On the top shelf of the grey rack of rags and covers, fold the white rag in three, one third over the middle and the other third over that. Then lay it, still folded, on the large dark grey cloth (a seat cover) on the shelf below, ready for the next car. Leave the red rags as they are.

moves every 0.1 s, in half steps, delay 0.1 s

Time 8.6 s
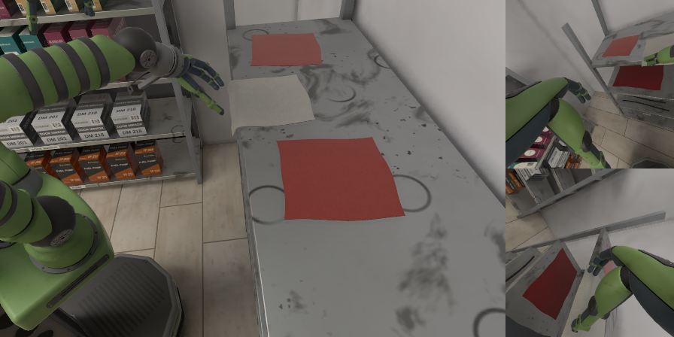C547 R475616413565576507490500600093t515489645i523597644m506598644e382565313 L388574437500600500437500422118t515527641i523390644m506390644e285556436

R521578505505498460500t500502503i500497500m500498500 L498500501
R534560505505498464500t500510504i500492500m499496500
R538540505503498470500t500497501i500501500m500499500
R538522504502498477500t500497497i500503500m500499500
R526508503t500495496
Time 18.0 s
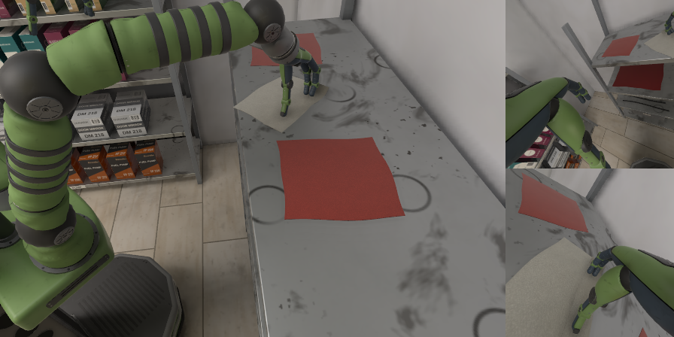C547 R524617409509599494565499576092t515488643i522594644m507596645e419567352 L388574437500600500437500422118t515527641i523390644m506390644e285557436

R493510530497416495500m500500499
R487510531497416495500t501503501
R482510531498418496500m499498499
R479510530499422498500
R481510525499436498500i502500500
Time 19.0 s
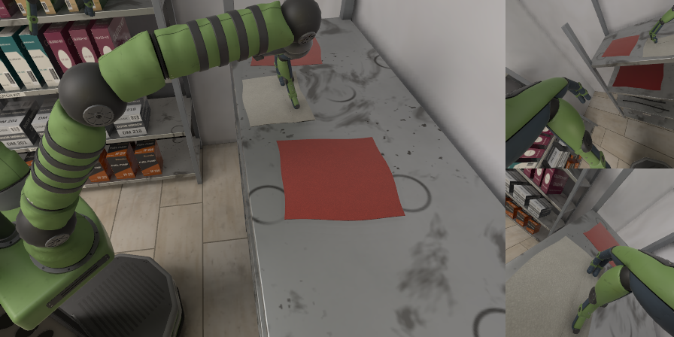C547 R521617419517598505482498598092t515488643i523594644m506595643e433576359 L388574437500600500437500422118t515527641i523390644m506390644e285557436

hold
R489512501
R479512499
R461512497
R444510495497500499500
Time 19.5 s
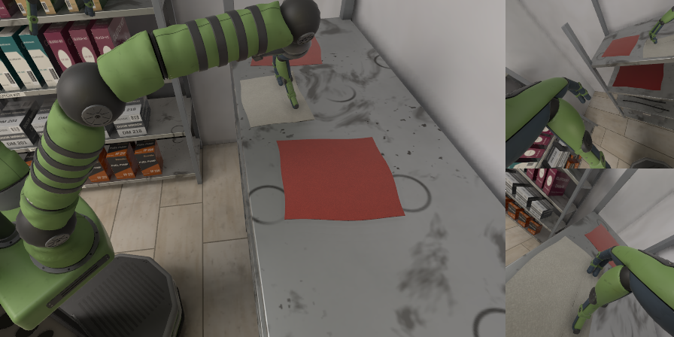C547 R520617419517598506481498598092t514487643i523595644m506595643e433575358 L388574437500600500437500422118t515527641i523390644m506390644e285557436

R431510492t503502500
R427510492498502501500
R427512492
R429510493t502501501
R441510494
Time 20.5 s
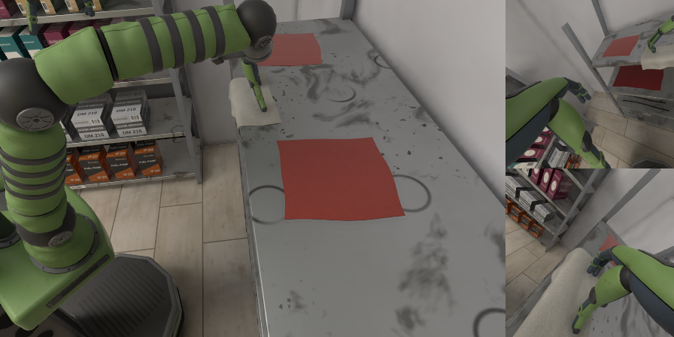C547 R502617417517598505482498598092t515487642i523595643m506595643e417566346 L388574437500600500437500422118t515527641i523390644m506390644e285557436

hold
hold
Ri501499501
hold
hold
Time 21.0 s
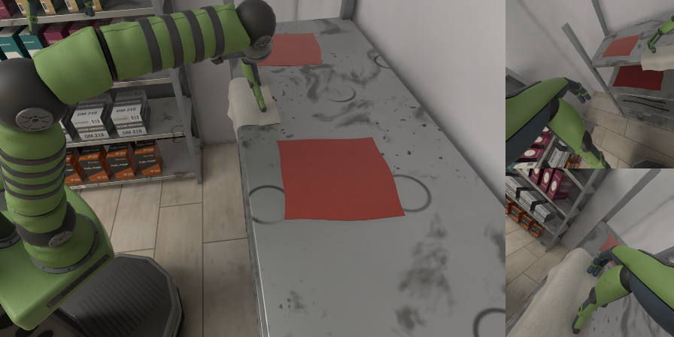C547 R501617417517598505482498598092t515487643i523595644m506595643e417566345 L388574437500600500437500422118t515527641i523390644m506390644e285557436

Rt503502501
R497510499497500499500
hold
hold
hold
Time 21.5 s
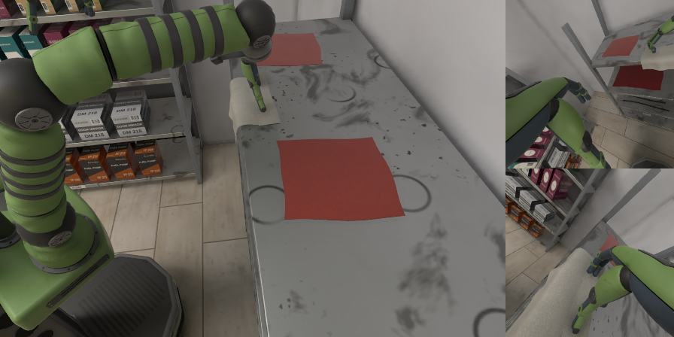C547 R501617417517598505483498598092t516487643i523595644m506595643e417566345 L388574437500600500437500422118t515527641i523390644m506390644e285557436

R497494499t502502501
R493476499
R467458496498500496500
R433448495501502488500t500500501
R399460490504504471500t498499499i499500499
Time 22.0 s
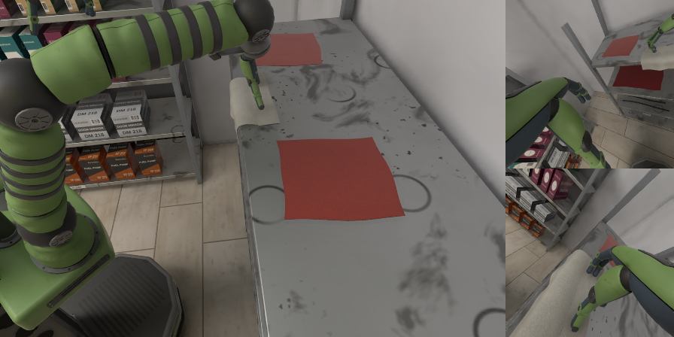C547 R500614417517598504483499598090t517489644i524594644m506595643e416566345 L389574437500600500437500422118t515527641i523390644m506390644e285557436

R378484489505508455500t498498499
R369508487506510441500i499501500
R370526491506510437500i500501500e367512354
R387556494507506438500
R411586495507504447500
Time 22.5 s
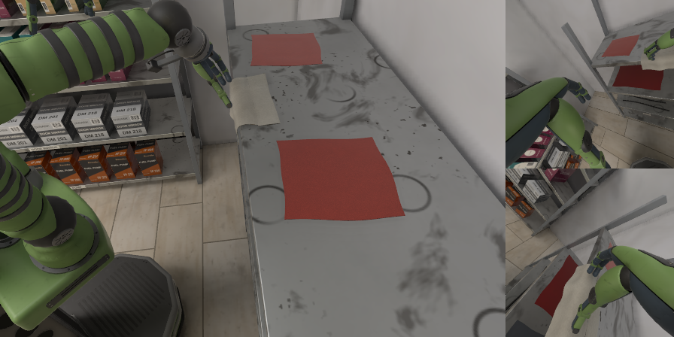C547 R479612414547588505489500599092t515487643i523594644m506595643e395563322 L388574437500600500437500422118t515527641i523390644m506390644e285557436

R441618498505500457500
R469636500505500464500
R502640504504498467500
R534632505504498467500
R567606509503498465500
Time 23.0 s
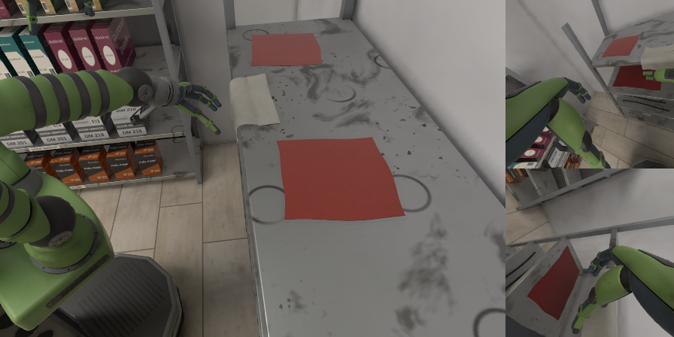C547 R473634414570571507490500599092t515487643i523594644m506595643e382565314 L388574437500600500437500422118t515527641i523390644m506390644e285557436

R589576509504500462500
R587542508504500467500
R570518505504500471500
R542494504503500479500
R519476502503500483500
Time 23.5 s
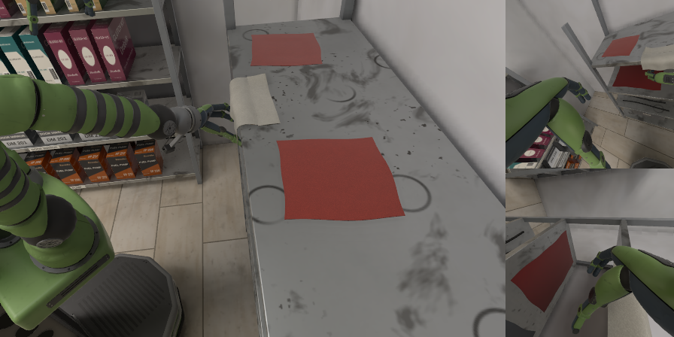C547 R489645416583554509490500599092t515487643i523594644m506595643e390560329 L388574437500600500437500422118t515527641i523390644m506390644e285557436

R498460501502500486500
R483452497501500488500
R470450497
R462450495
R458450496
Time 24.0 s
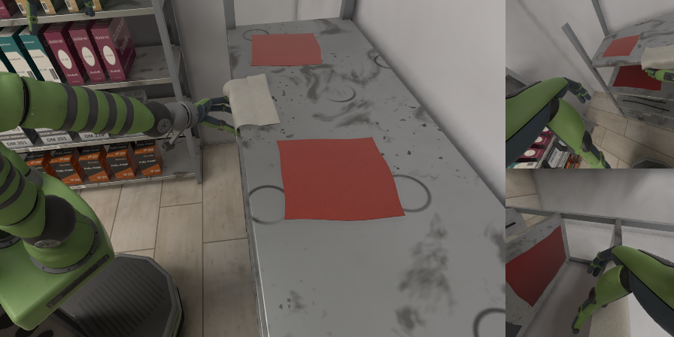C547 R488638416588547509490500599092t515487643i523594644m506595643e386560329 L388574437500600500437500422118t515527641i523390644m506390644e285557436

R462446496
R471442496
R481438498
R491436500
R498432501
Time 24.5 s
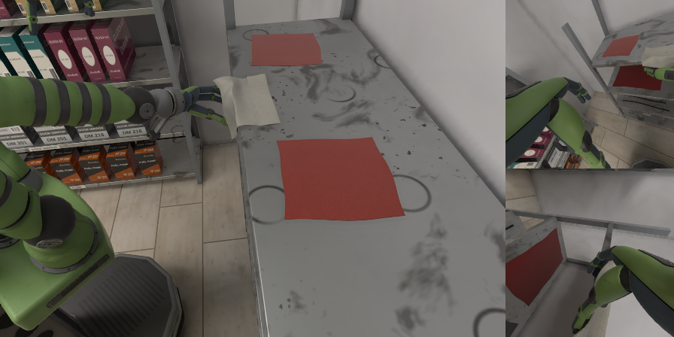C547 R482627415588547509489501599092t515487643i523594644m507595643e376560325 L388574437500600500437500422118t515527641i523390644m506390644e285557436

R504436500501500502500
R512436501499500507500
R523436502499500521500
R533444504496500538500e568510480
R542454504495500552500
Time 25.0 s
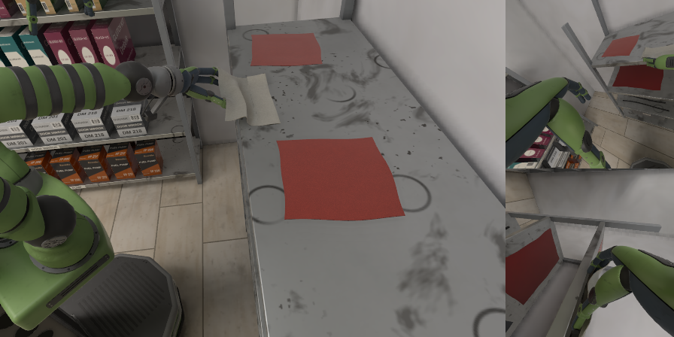C547 R484617416586550509489500599092t515487643i523594644m506594643e377562319 L388574437500600500437500422118t515527641i523390644m506390644e285557436

R547468505494500559500
R548478507494500563500
R548486507494500563500
R551492508494500563500
R553496507494500563500
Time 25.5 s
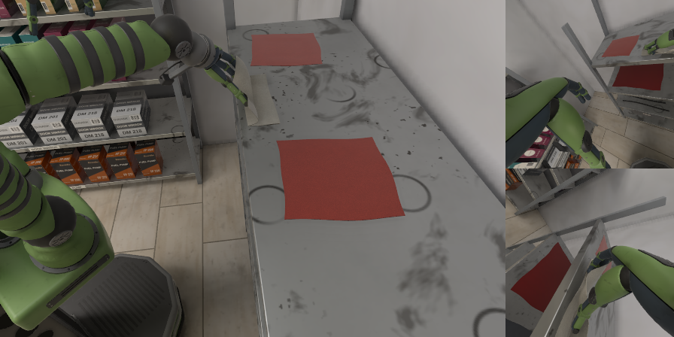C547 R493612416558581506490500599092t515487643i523594644m506594643e394563323 L388574437500600500437500422118t515527641i523390644m506390644e285556436

R555502508495500561500
R557506507495500558500
R550510506496500547500
R540506505497498535500t500503500i500497500m500497500
R530486503497500521500t500507502i500495500
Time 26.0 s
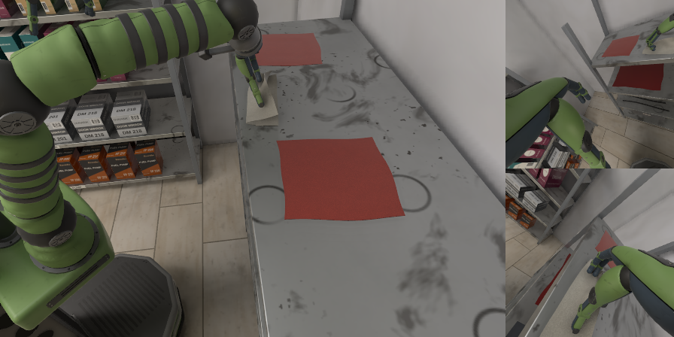C547 R502614418524597502490500599092t515487643i523594644m506594643e412564341 L389574437500600500437500422118t515527641i523390644m506390644e285556436

R521462501498502510500t500518505i499488500m500494500
R512448501498514505500t500503500i500496500m500496500
R503446501500528504500t500500499i500495500m500493500
R494458501499544507500t500500499i500495500
R489470501499558507500t500506501i500495500m500493500
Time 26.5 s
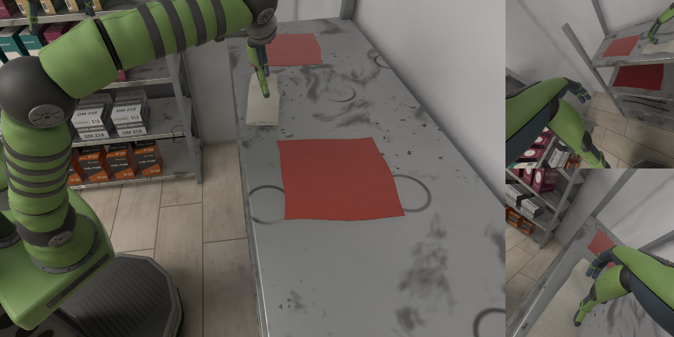C547 R505608418516599500497500600074t515496644i523585644m506586643e419567348 L388574437500600500437500422118t515527641i523390644m506390644e285556436

R485480501499564507500t500509501i500495500
R482486500499568507500t499505500i500495500m500493500
R482488500499566507500t499504500i500495500
R482490500499560507500t500505500i500495500m500495500
R485492501500548504500t500505500i500495500m500495500
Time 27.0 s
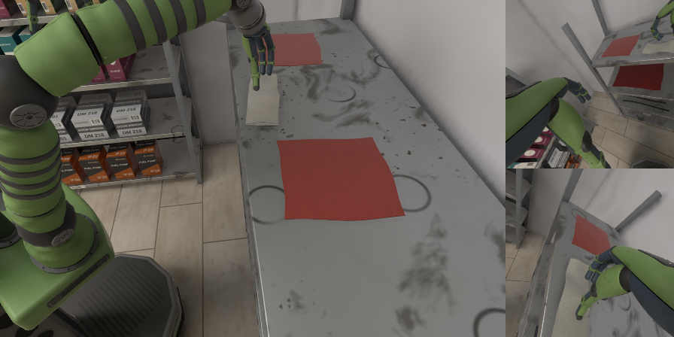C547 R503605417509599494538502592056t515506646i523576644m506577644e414565345 L388574437500600500437500422118t515527641i523390644m506390644e285556436

R488494499502536504500t500504500i500495500m500495500
R491496500t500503501i500498500m500499500
Rt500511501i500494498m500497499
R496496500500504500500t500499500i500499500m500498500
Rt500497499
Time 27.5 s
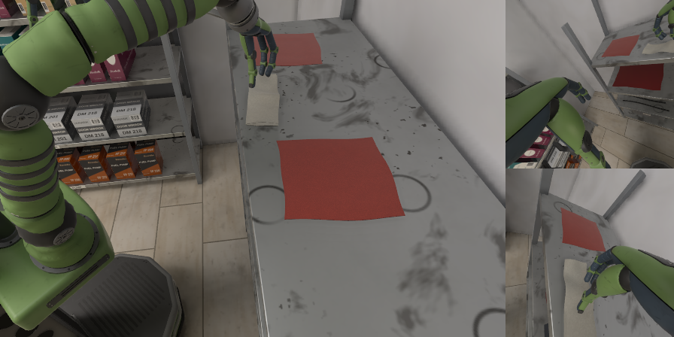C547 R501604417505600493556503583038t515517647i523568643m506571643e411564343 L388574437500600500437500422118t515527641i523390644m506390644e285556436

hold
R496498500
R496500500
R497508499500504500500
R501520497500508500500
R505536497500516500500
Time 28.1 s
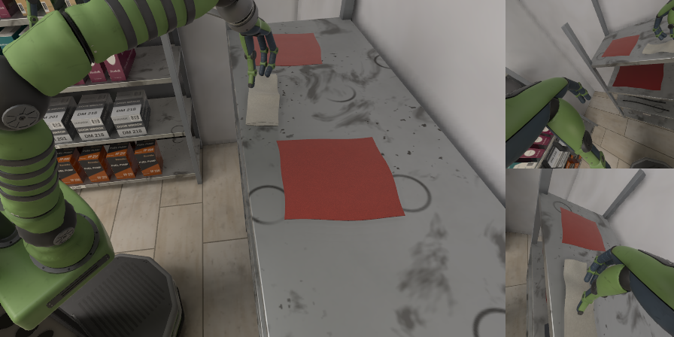C547 R501604418505600493556503583043t515512646i523570644m506570643e411564343 L388574437500600500437500422118t515527641i523390644m506390644e285556436

R508550498500520500500
R511554499500522500500
R508550498500522500500
R506540499499518498500
R504526498
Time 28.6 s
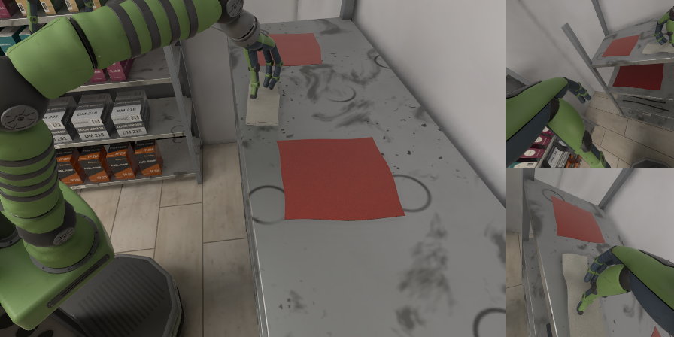C547 R503612417504600492565504576043t515512646i523570644m506570643e411564343 L388574437500600500437500422118t515527641i523390644m506390644e285556436

R502514499499500498500
R500506500499488498500
R502504499499472498500t500499500i500501500
R504504498498456496500
R506504499497442495500t499499500i501502501
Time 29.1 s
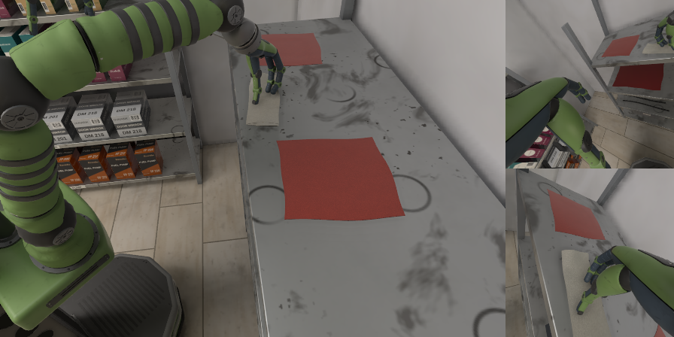C547 R504616417505600492565503576043t515512646i523569643m506570643e412564343 L388574437500600500437500422118t515527641i523390644m506390644e285556436

R508502498497432495500t499499500
R509502500499426494500
R511502499499424494500i501503501
R512504501501424493500
R512504501501424493500
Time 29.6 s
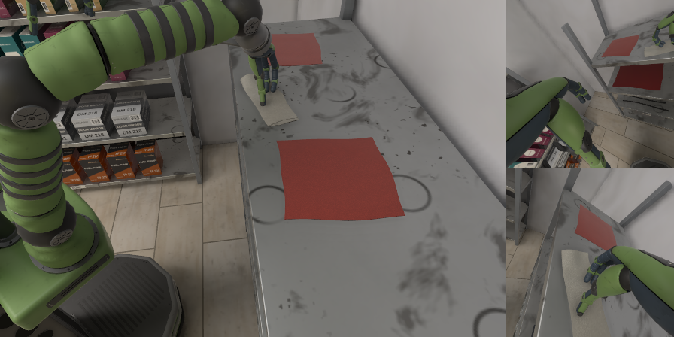C547 R506616417512599494529503596044t515510646i523569644m506570643e415565345 L388574437500600500437500422118t515527641i523390644m506390644e285556436

R509504500501424493500
R506504499501424493500i500504501
R503504496503422492500t500501500
R498504496504422494500
R494504496504422494500
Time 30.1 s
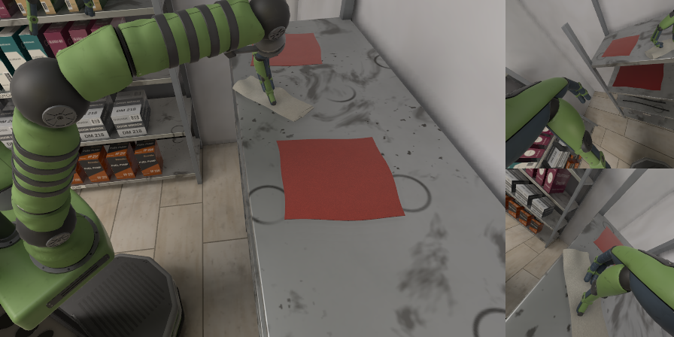C547 R509616418518598502481502598044t515511646i523570644m506570643e423569351 L388574437500600500437500422118t515527641i523390644m506390644e285556436

R491504496504424494500
R486504494504424494500
R481504494504424496500
R479504493504426496500
R477504494504430496500
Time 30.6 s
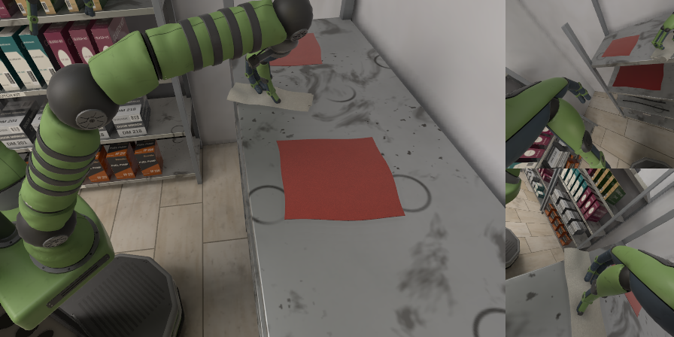C547 R508616417518597513440501580044t515512646i523571644m506570643e432574355 L388574437500600500437500422118t515527641i523390644m506390644e285556436

R479504495503442496500t500499500
R485504496502456499500i501502501
R489504496502472499500
hold
hold
